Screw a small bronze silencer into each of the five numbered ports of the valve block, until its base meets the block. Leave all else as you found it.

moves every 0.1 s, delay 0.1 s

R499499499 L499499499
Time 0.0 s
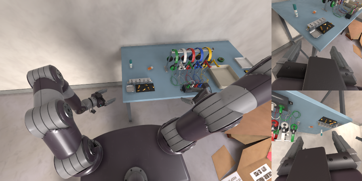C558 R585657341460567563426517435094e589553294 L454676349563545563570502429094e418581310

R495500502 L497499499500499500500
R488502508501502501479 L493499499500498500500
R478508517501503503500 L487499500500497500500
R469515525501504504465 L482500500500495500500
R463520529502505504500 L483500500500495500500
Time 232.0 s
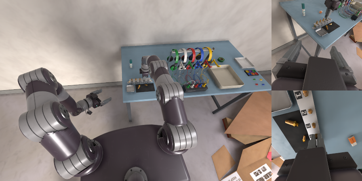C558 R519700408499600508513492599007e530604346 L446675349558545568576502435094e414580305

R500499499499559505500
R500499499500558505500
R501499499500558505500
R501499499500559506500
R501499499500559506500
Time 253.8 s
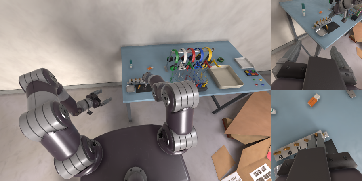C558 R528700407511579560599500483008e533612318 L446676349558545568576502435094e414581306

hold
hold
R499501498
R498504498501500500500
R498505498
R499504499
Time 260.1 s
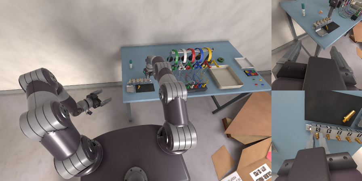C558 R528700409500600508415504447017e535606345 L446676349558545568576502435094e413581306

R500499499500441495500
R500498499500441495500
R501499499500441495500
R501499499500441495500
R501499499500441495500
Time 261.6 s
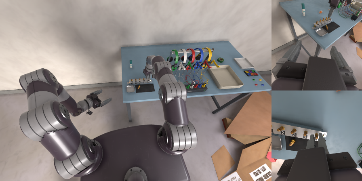C558 R528701409500600508574495567014e535606346 L446677349558545568576502435094e414581306

R500499499501442495500
R500499499501441495500
R501499499500441495500
R501499499500441495500
R500499499500442495500
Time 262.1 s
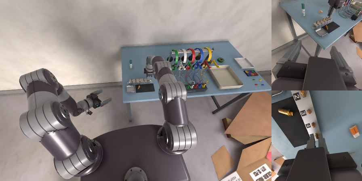C558 R528701409500600507476493597014e535606346 L446677349558545568576502435094e414581306

R500499499501442495500
R500499499501441495500
R501499499500441495500
R500499499500445495500
R500499499500465497500
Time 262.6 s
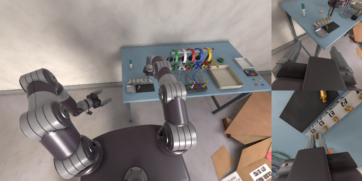C558 R528701409500600508407497536014e535605346 L446677349558545568576502435094e414581306

R500499499500486499500
hold
hold
R501498499501524502486
R501498499501548504500
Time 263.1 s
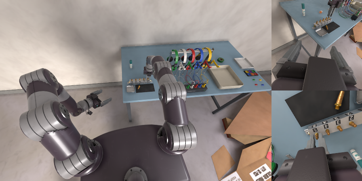C558 R528701409500600507400499508014e534605346 L446677349558545568576502435094e414581306

R500499498500558505500
R501499498500559505500
R501499498500559505500
R501499498500559506500
R501499498500558506500
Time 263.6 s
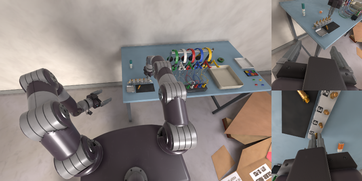C558 R528701409500600508448493585007e534605345 L446677349558545568576502435094e414581306

R501499498500558505500
R501499498499559505500
R501499498500559505500
R501499498500559505500
R501499498500559505500
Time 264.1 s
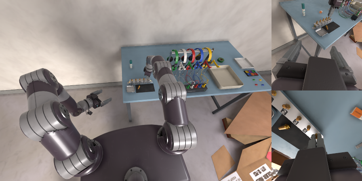C558 R528701409500600508559493581007e534605345 L446677348558545568576502435094e414581306

R501499497500559506500
R501499497500558505500
R501499497499559505500
R501499497499559505500e501506500
R501499497500558506500
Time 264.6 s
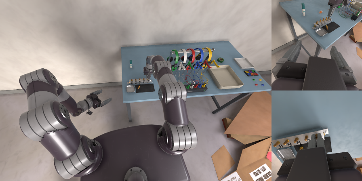C558 R528700409500600508599501486007e534605345 L446677348558545568576502435094e414581306

R501500497500558506500
R501500497500559506500
R501500497499559505500
R500500498499559505500
R500500498500558505500
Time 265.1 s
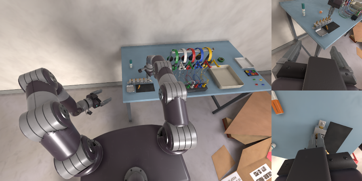C558 R528700409500600508545507411007e535605345 L446676348558545568576502435094e414580306

R500500498501559506500
R500500498501559506500
R501500498500559505500
R501500498500556505500
R501500498500543504500
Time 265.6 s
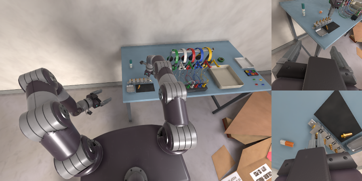C558 R528700409500600508435506424007e535605346 L446676349558545568576502435094e414580306

R501500498500529502500
R501500498500522501500
R501500498500520502500
R501500499500520502500e501509497 Le500500502
R501500498499508501510
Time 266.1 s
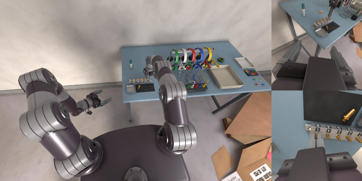C558 R528700409500600508407503462007e535604346 L446676349558545568576502435094e414580306

R501500498500479498507
R500499500500454496500
R500498500500443495500
R500498499500441495500
R500498499501441495500
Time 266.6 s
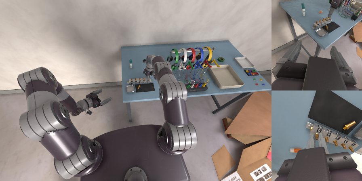C558 R528699409500600507441506420014e535606345 L446675349558545568576502435094e414580306

R500499499501441495500
R500499499500441495500
R501499499500441495500
R501499499500441495500
R501499498500441495500
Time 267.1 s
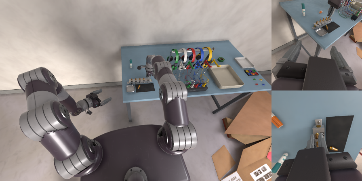C558 R528699409500600508533508406014e535605345 L446675349558545568576502435094e414580306

R500499498500441495500
R500499499500441495500
R500499499500442495500
R500499499500441495500
R500498499500441495500
